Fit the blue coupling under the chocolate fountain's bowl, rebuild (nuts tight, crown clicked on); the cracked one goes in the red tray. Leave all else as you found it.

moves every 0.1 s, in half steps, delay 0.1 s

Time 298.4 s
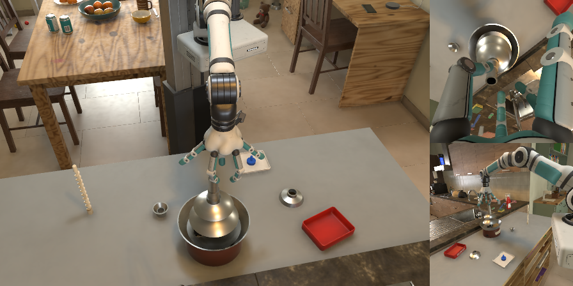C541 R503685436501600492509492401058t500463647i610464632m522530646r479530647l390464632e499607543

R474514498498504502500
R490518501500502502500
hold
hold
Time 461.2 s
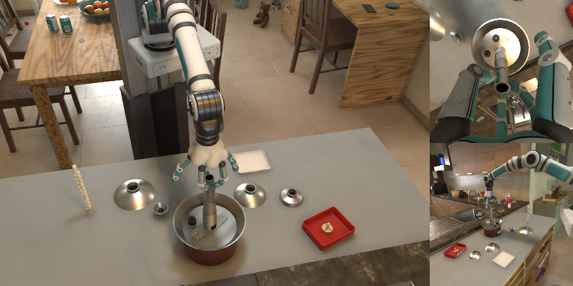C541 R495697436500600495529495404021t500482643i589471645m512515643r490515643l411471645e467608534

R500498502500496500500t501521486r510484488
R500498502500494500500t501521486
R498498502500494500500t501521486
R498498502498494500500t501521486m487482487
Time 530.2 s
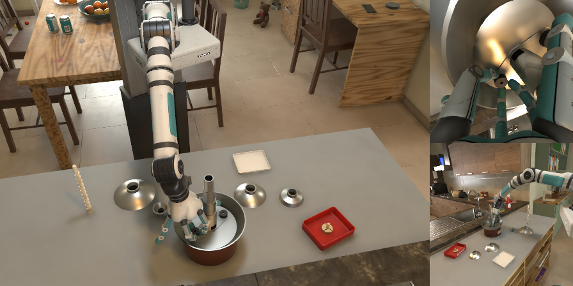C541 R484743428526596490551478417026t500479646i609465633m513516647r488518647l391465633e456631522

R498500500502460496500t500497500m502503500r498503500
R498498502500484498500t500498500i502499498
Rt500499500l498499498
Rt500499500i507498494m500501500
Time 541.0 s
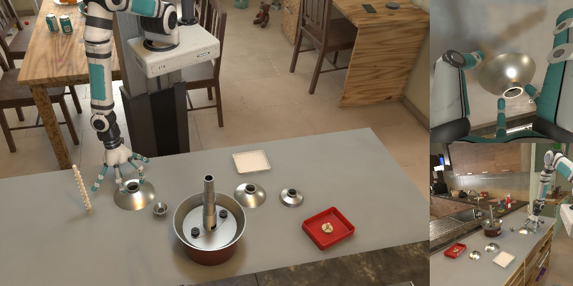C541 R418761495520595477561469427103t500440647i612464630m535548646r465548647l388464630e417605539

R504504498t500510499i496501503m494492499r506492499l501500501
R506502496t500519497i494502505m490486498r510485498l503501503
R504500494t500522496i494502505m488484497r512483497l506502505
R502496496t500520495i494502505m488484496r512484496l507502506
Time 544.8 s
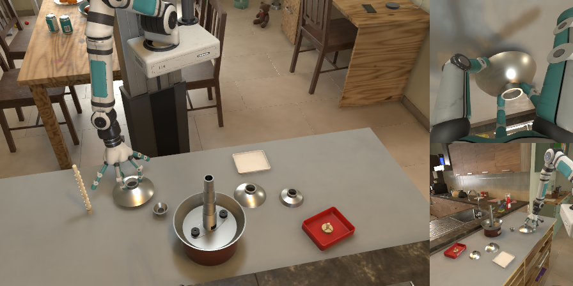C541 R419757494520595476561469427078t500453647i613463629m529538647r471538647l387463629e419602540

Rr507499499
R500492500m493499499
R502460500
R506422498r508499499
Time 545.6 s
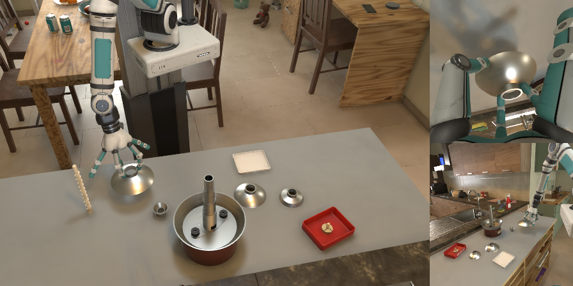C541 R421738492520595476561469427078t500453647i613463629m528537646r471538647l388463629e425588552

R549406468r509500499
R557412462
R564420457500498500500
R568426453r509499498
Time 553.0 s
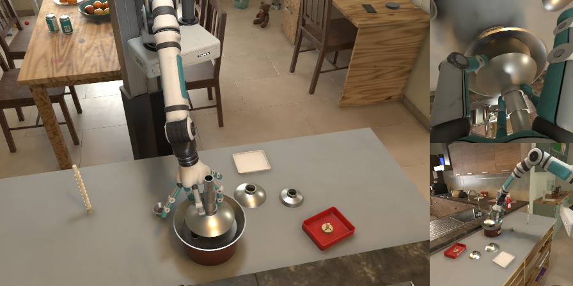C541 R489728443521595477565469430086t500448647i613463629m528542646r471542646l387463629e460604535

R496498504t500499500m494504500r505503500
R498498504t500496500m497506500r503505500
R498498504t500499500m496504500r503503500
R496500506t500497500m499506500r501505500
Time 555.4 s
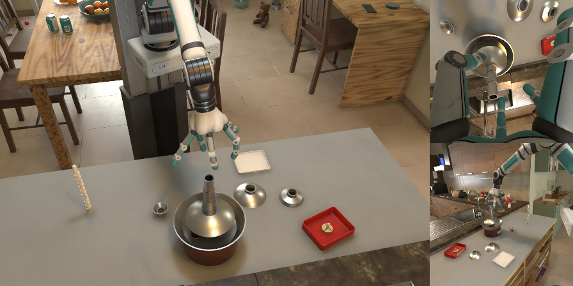C541 R501691457515597482559476423092t500445647i613463629m532543646r468544646l387463629e463584555

R557564561510510505500t500511500m493490500r507490500
R558566559510510505500t500511500m494492500r504495500
R556570559509510507500t500506500m497496500r503496500
R552572556508510507500t500502500m500499500r501499500
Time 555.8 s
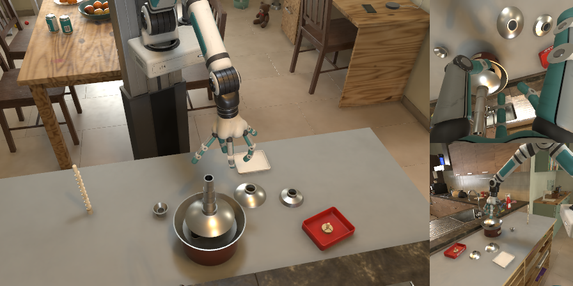C541 R515705470510599488553484417065t500459647i613463629m524533646r476533647l387463629e471587555

R546578550506510504500t500508497i498501502m496495498r505493498l502501502
R541584543506508504500t500502500i501500500m499499500r501499500l499500500
R535590537506508502500t500504499i500500501m498498499r502498499l500500501
R528596530504506502500t500497501i501500499m501501501r499501501l499500499
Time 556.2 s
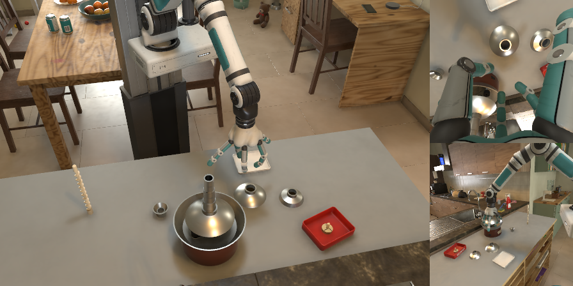C541 R526723481504600492547491412054t500466645i612464630m521529646r479529646l388463630e481594552

R518596522502504502500
R511596515502502500500
R505582510
R500562504
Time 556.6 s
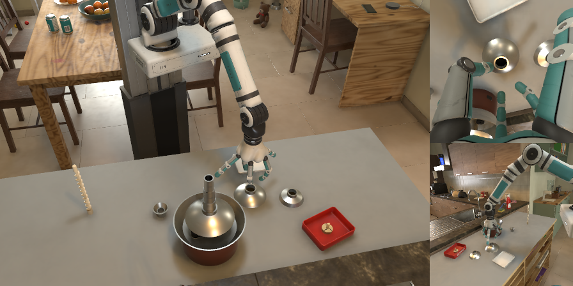C541 R531744486502600495544495410058t500463646i613464629m522530646r478530647l387463629e489607546

R498534500
R496512500500500500500
hold
hold
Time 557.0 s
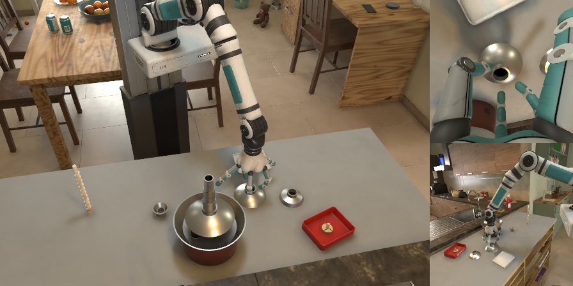C541 R531753486502600495544495410058t500463646i613464629m522530646r478530647l387463629e491613543

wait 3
R496498500
hold
hold
R498502500
R498516500
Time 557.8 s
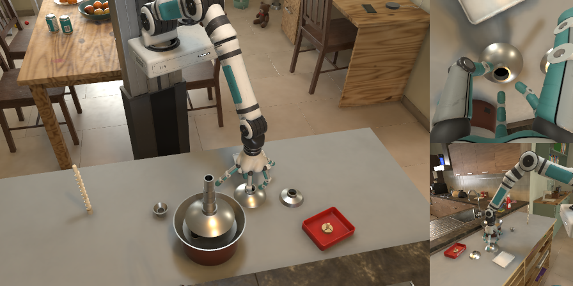C541 R531753486502600495544495410058t500463646i613464629m522530646r478530647l387463629e491613543

R498530500t500501500m499499500r501499500
R498532500
R498524500t500506498i497501503m497495498r504495498l503501503
Rt500502500i499500500m499498500r501498500l500500501
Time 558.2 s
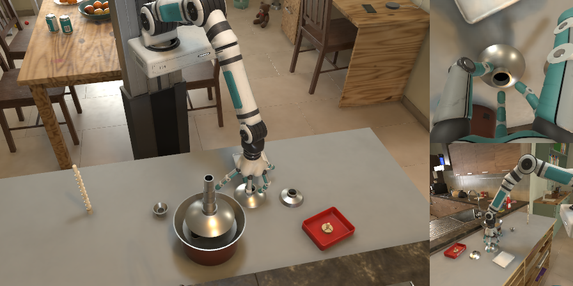C541 R531759486502600495544495410056t500464646i613464629m521529646r479529647l387463629e492617541

Rt500504499i499500501m498497499r502497499l501500501
R498498502t500507498i494501505m496495498r504494498l504501504
Rt500500501i501499499m499500501r501499501l500500499
Rt500502501m498498501r502498501l498499498
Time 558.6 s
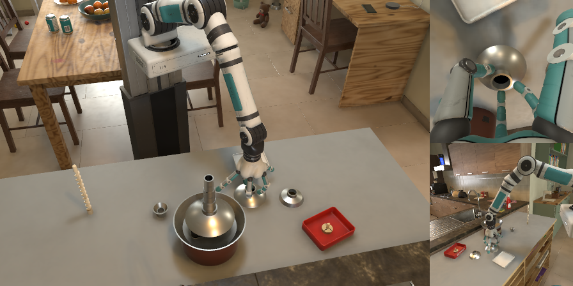C541 R531760486502600495544495410047t500469645i611464631m519526645r481526645l389464631e492618541

Rt500503502m497496502r503497502
Rt500506501r502497501
Rr503496500
Rt500501499m499499499r501498499
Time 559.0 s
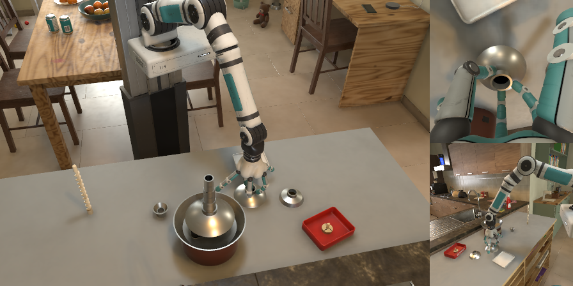C541 R531761486502600495544495410041t500472646i612463630m517523647r484523647l387463629e493618541

Rt500507497i498501502m496494497r504494497l502501502
Rt500513493i495502505m493490494r507489494l505502504
Rt500516492i494502505m491488493r509487493l507503506
Ri494502505l506502505
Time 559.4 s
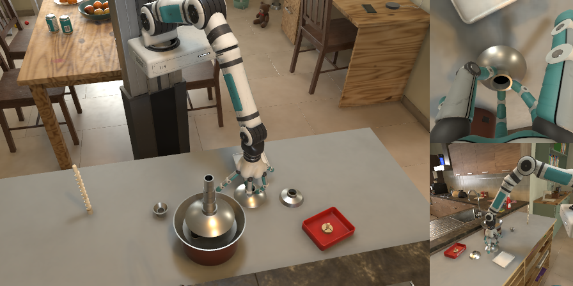C541 R531761486502600495544495410036t500474646i610464632m515521646r485521646l390464632e493618541

Ri494502505m492488494l506502505
Ri494502505l506502505
Ri494502504l506502504
Ri494502504l506502504
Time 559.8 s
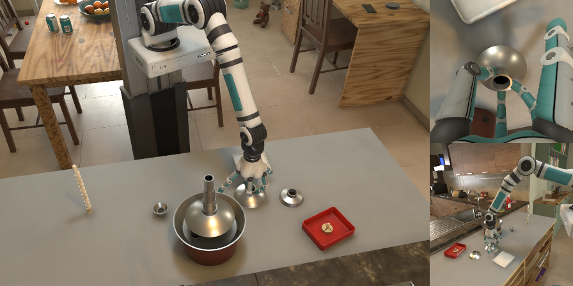C541 R531761486502600495544495410035t500474646i603466638m515521646r485521646l397467638e493618541

R496496500i494502504l506502504
R496488500i493502504l507502504
R498480500
R498472502
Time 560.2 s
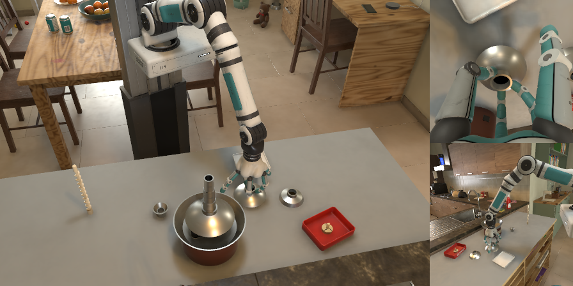C541 R531759486502600495544495410035t500474646i595469642m515521646r485521646l405469642e492617541

R498472502i497501501l503501501
R498482500i497501501l503501501
R498492500i497501501l503501501
hold
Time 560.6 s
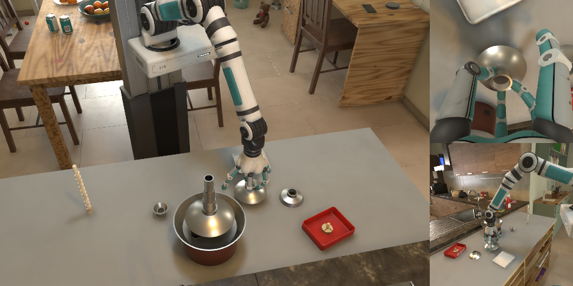C541 R531755486502600495544495410035t500474646i591470644m515521646r485521646l409470644e491614542

hold
R498466502
R498432502
R496408500
R496398500
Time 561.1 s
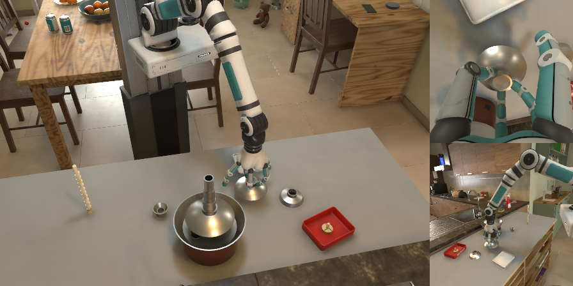C541 R531748486502600495544495410035t500474646i590471645m515521646r485521646l410471645e490609545

R498392500
R496392500
R492394493500502500500
R489396487
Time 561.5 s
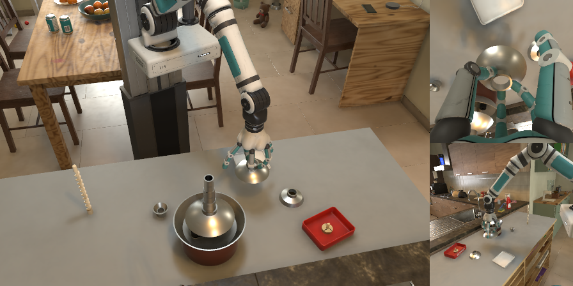C541 R531726486502600495544494410035t500474646i590471645m515521646r485521646l410471645e484596552

R482398476502502500500
R475402466502502500500
R467410455500504500500
R460416447500506500500
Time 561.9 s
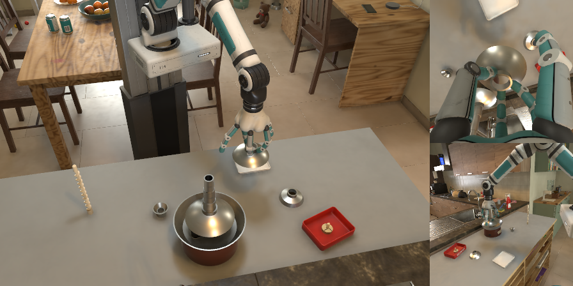C541 R528704481502600495543495410035t500474646i590471645m515521646r485521646l410471645e478588557

R455426438500506500500
R451436432500506500500
R446446427500506502500
R444450423500506502500
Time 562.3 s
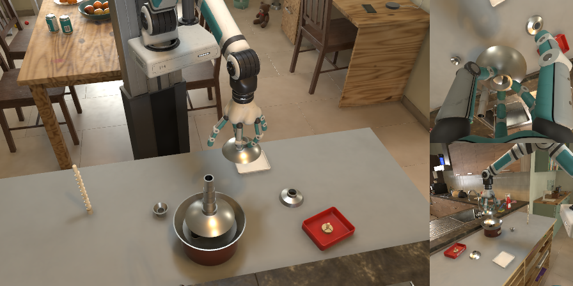C541 R518687468502600495539495408035t500474646i590471645m515521646r485521646l410471645e473587555

R444452421500506500500
R444454423500508500500
R444456423500508500500
R446464425500506500500
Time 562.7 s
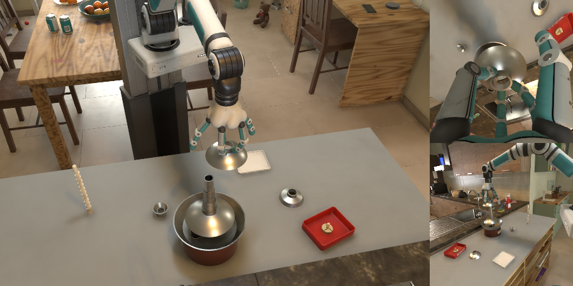C541 R506677451502600496534496406035t500474646i590471645m515521646r485521646l410471645e469593547

R453500436500504500500
R464540451498504500500
R480568474
R492578493
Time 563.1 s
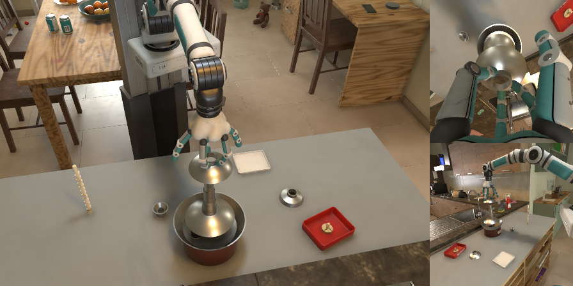C541 R496677437502600496530496405035t500474646i590471645m515521646r485521646l410471645e466604537

R498580504
R500574504
R500558502
R500536502
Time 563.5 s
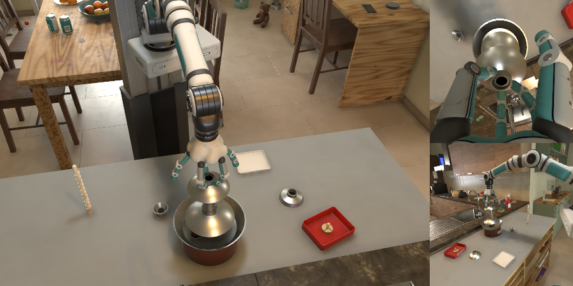C541 R495695436501600496530495405035t500474646i590471645m515521646r485521646l410471645e466608534

R498516504500500500500
hold
R498496502
hold
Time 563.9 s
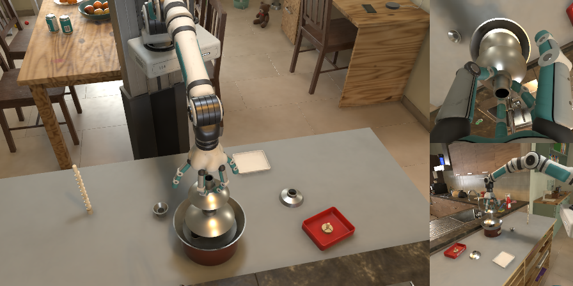C541 R495700436501600496530496405035t500474646i590471645m515521646r485521646l410471645e467610533

hold
R500498502
R502498504
hold
R500500502
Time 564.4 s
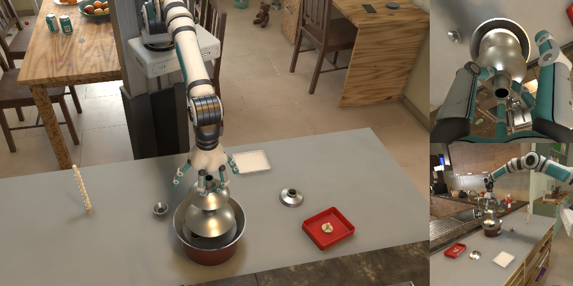C541 R495700436501600496530496405035t500474646i590471645m515521646r485521646l410471645e467610533

R498508502
R498512502
R498508502
hold
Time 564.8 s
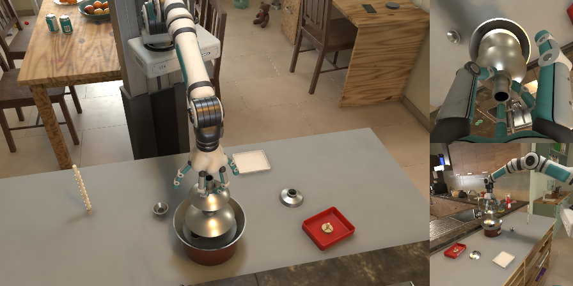C541 R496702436501600496530496405035t500474646i590471645m515521646r485521646l410471645e467610533

hold
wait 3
R500498504
hold
hold
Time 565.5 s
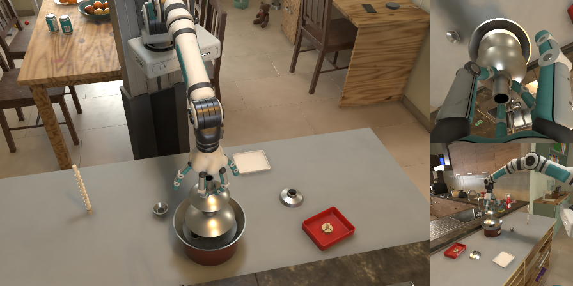C541 R496702436501600496530496405035t500474646i590471645m515521646r485521646l410471645e467610533

hold
R498516502
R498534502502500502500
R498540502
R498534502
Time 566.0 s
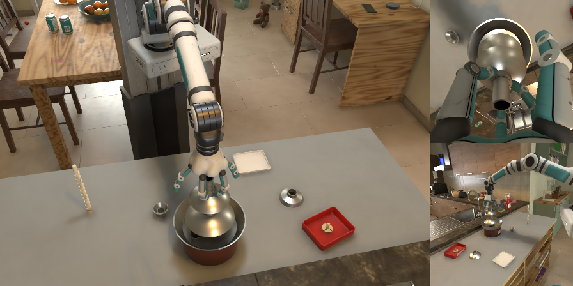C541 R495706436501600496530496405035t500474646i590471645m515521646r485521646l410471645e467612532

R498524504
R498516504
hold
hold
